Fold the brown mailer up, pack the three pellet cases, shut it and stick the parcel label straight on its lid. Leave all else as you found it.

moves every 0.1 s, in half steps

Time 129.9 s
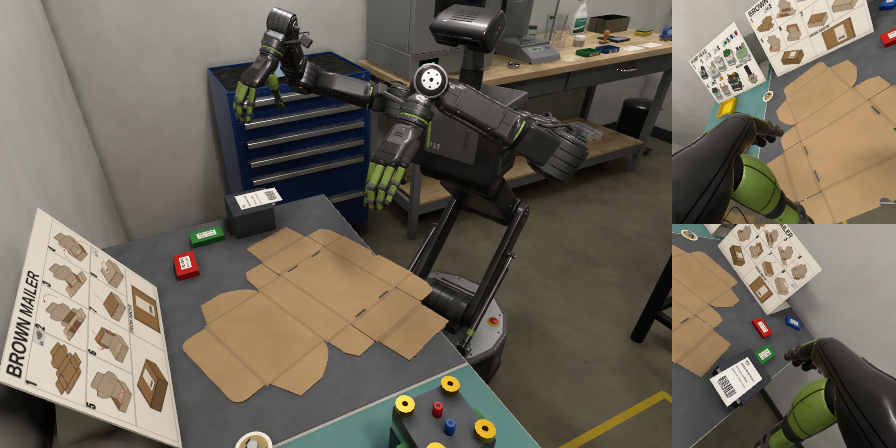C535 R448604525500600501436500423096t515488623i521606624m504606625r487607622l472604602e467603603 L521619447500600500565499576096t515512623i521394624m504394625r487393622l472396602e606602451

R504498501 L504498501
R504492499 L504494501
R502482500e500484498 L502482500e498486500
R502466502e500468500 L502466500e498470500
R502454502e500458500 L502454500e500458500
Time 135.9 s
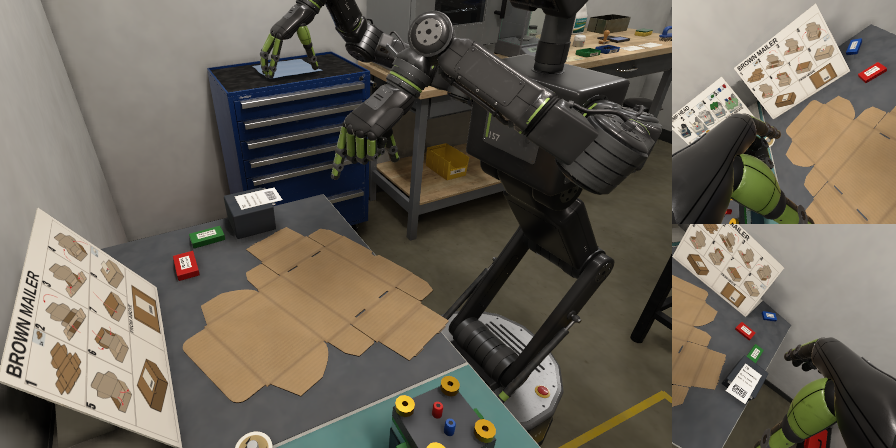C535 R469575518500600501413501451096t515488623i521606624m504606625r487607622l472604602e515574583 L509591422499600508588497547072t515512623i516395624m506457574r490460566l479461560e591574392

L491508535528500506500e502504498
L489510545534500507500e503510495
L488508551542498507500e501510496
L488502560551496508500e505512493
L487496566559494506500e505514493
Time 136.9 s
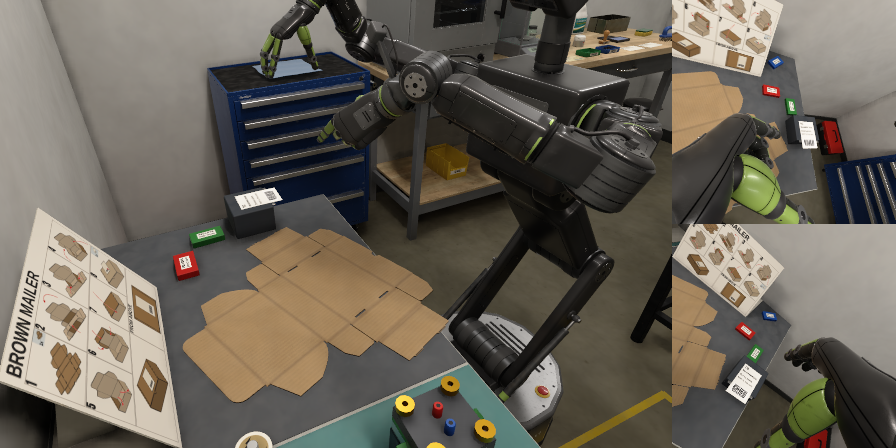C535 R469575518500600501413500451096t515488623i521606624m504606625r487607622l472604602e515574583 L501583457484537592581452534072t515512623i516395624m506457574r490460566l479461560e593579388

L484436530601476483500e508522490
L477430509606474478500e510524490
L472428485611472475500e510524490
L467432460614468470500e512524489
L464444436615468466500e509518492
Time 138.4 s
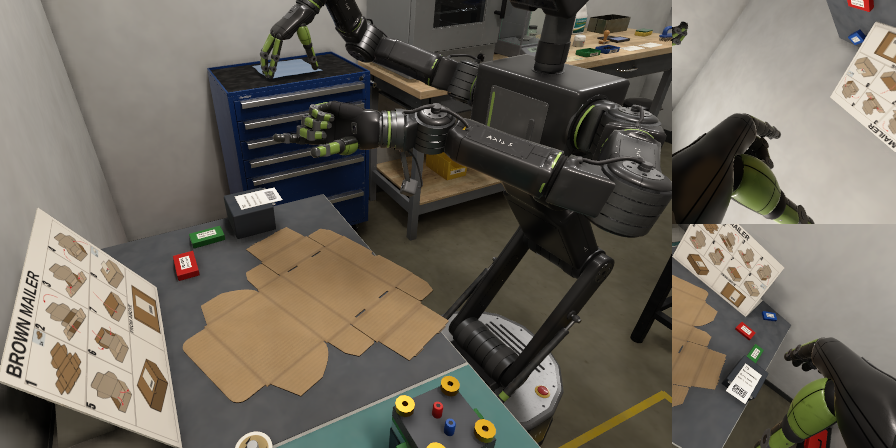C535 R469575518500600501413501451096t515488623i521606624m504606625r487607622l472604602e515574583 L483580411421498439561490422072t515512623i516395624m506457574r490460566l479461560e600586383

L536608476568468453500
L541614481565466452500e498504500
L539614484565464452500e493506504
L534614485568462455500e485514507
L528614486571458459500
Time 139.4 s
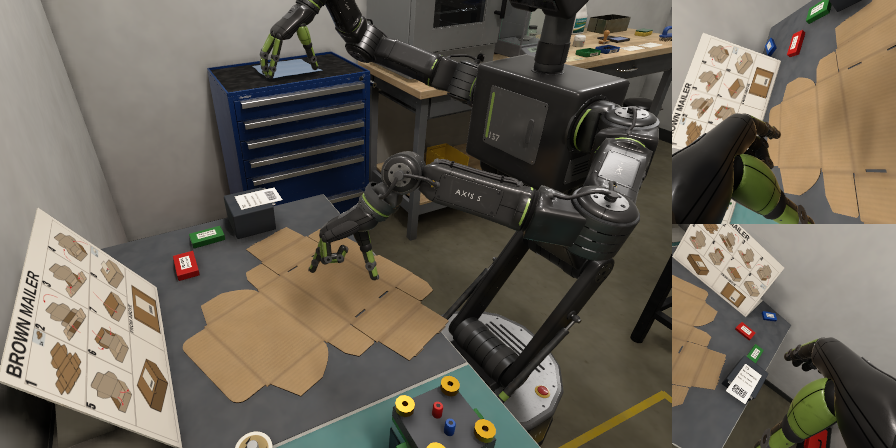C535 R469575518500600501413501451096t515488623i521606624m504606625r487607622l472604602e515574583 L499640407500597478598495480072t515512623i516395624m506457574r490460566l479461560e594599386

L514546507535474480500
L512538510528478486500
L512526508520484490500
L509516504513490493500
L504506501505496497500
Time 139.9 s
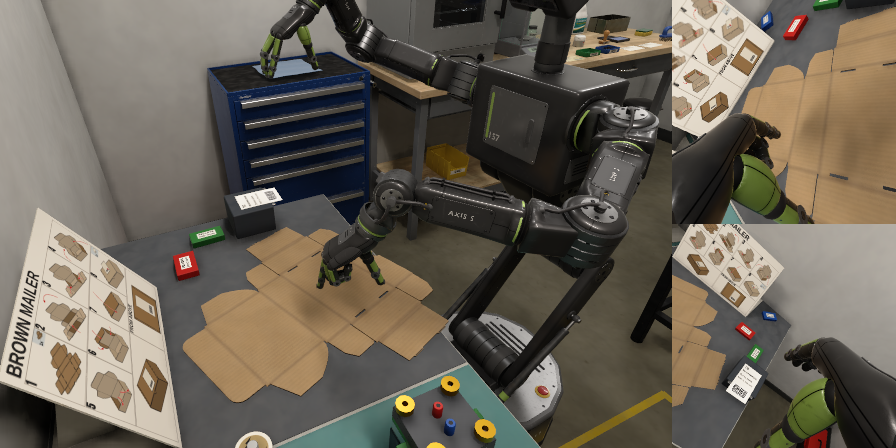C535 R469575518500600501413500451096t515488623i521606624m504606625r487607622l472604602e515574583 L502648410514599499599486494072t515512623i516395624m506457574r490460566l479461560e593604388

hold
L504498499500500500500
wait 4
L504496499
L504494499
hold
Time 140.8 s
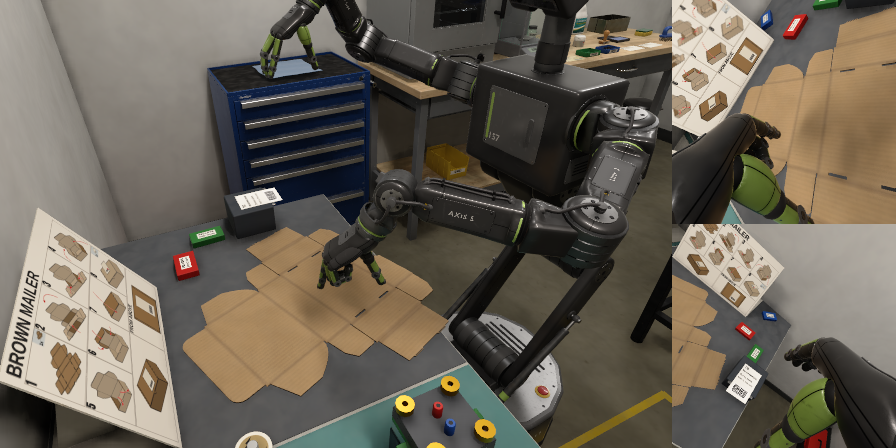C535 R469575518500600501413501451096t515488623i521606624m504606625r487607622l472604602e515574583 L502648410514599499599486494072t515512623i516395624m506457574r490460566l479461560e593604388

L504498499
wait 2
Ri499500500m500495500r500499500
Ri497500500m500471496r500482501l500495503
Ri495500500m501446477r501452490l503467506
Ri495500500m502447460r502437461l507440489
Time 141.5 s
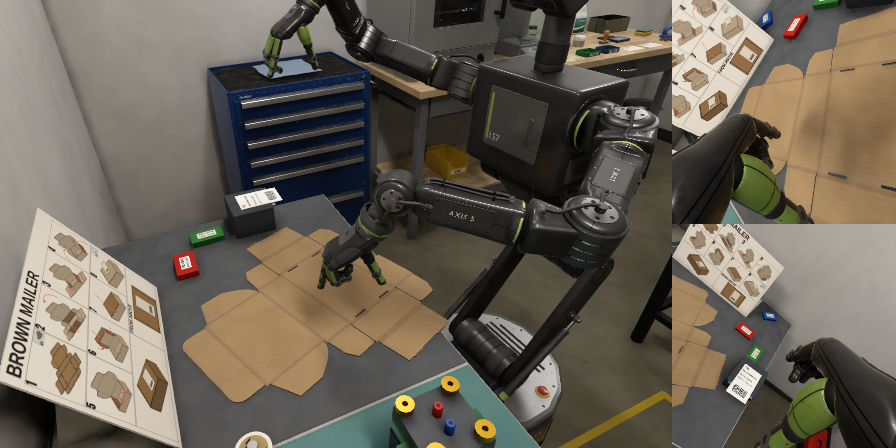C535 R469575518500600501413501451081t515488623i517605624m505563613r488572618l474583609e515574583 L503648410514599499599486494072t515512623i516395624m506457574r490460566l479461560e593604388

Rm502468455r502456449l507442460
Rr501482461l502470454
Rm500499489r501498480l500494469
Rm500499496l501501489
Rr500500495l501500496
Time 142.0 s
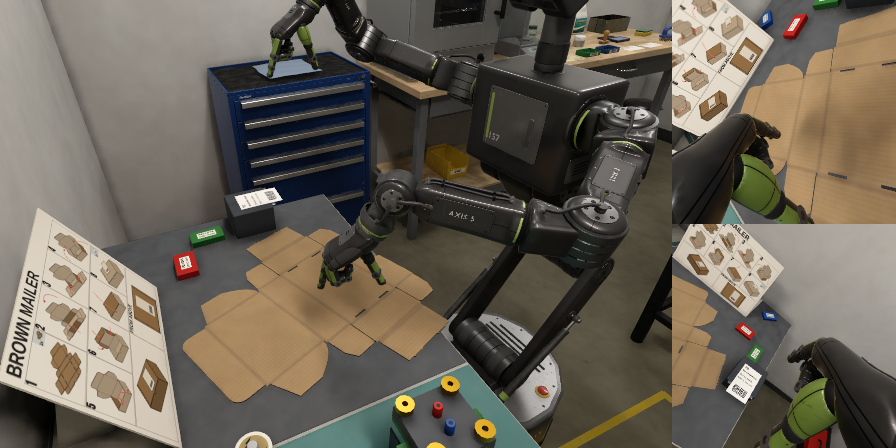C535 R469575518500600501413500451072t515488623i515605624m506544575r490540568l478539561e515574583 L503648410514599499599486494072t515512623i516395624m506457574r490460566l479461560e593604388

Rr500500498
R505500495498500498500
R508502490495500495500
R511504485490500492500
R514504479487500488500
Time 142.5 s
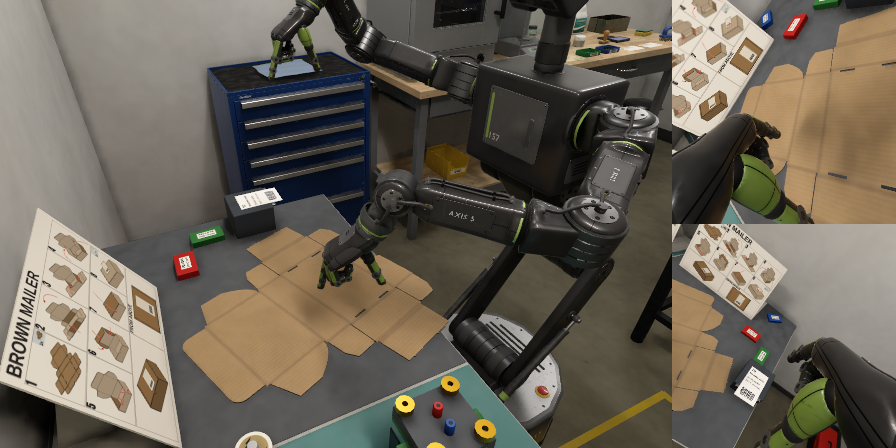C535 R471576515505600495413502451072t515488623i515605624m506543574r490540566l479539560e515575583 L503648410514599499599486494072t515512623i516395624m506457574r490460566l479461560e593604388

R517506474484502483500
R522508467479502480500
R527508464477502476500
R531506461473502471500
R534504456470504463500
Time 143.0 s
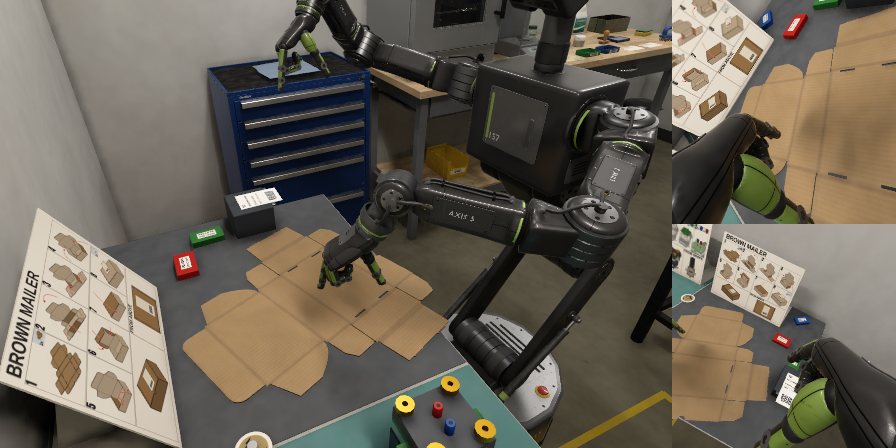C535 R478578505527593474413512451072t515488623i515605624m506543574r490540566l479539560e514578582 L503648410514599499599486494072t515512623i516395624m506457574r490460566l479461560e593604388

R536500456469504458500
R540496455466506454500
R542488455465508448500
R542482458465508440500
R541474463466506434500
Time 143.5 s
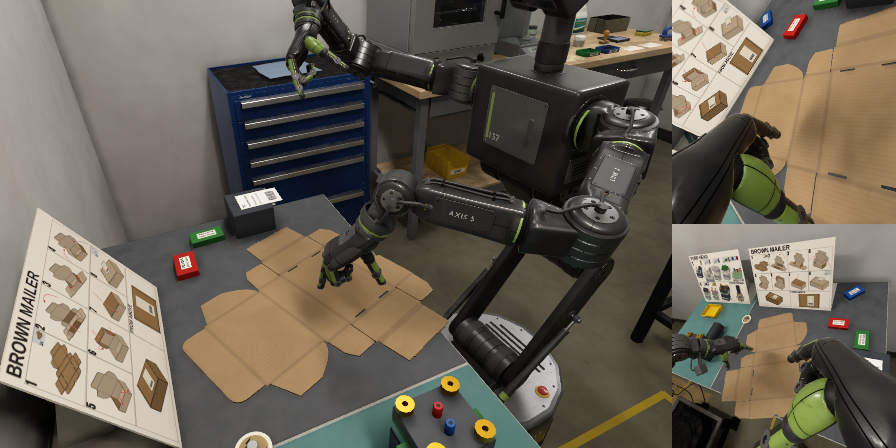C535 R489575492562557447422537449072t515488623i515605624m506543574r490540566l479539560e512584581 L503648410514599499599486494072t515512623i516395624m506457574r490460566l479461560e593604388

R538464467466508427500e492536491
R531456473467508421500e492540489
R523450483469506412500e494542491
R513444493470502406500e496542493
R501438504473500401500e499544494
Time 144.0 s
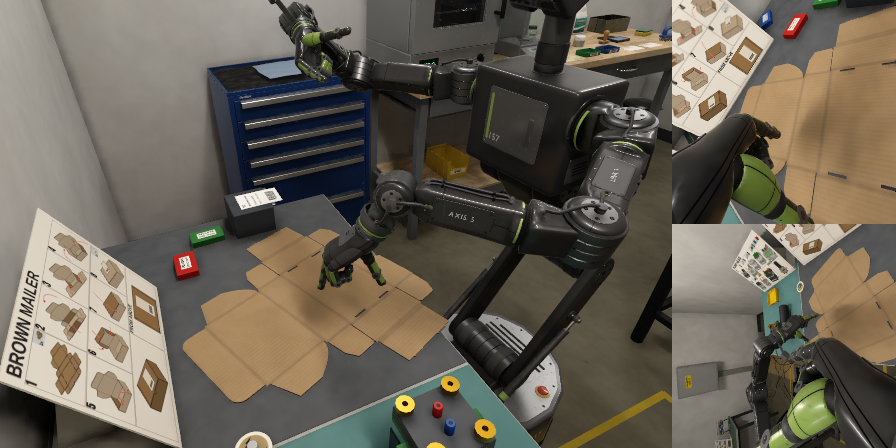C535 R495559487574480436464569437072t515488623i515605624m506543574r490540566l479539560e511595580 L503648410514599499599486494072t515512623i516395624m506457574r490460566l479461560e593604388

R487436515474496397500e502544498
R473440526477490392500e504548497
R459448537479484388500
R446458546479478388500
R435470550479472388500
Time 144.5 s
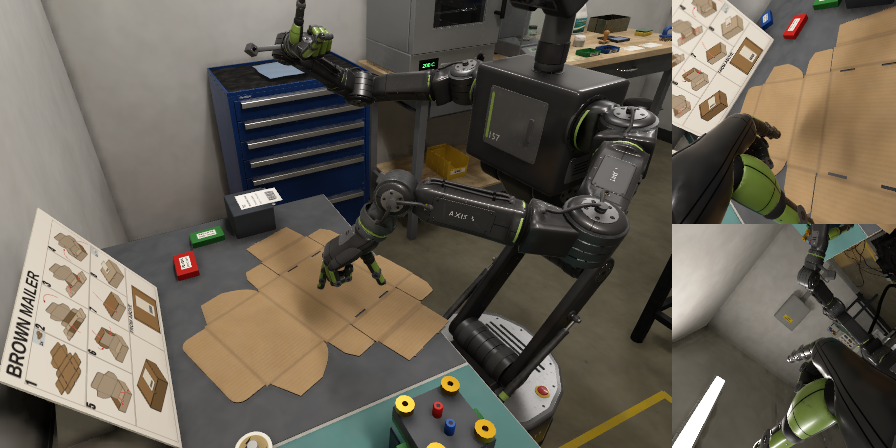C535 R482542497522414454542551425072t515488623i515605624m506543574r490540566l479539560e512606581 L503648410514599499599486494072t515512623i516395624m506457574r490460566l479461560e593604388

R428484554479464388500
R424502555477458390500
R423520553476454393500
R424536549474448395500
R427550542472444397500
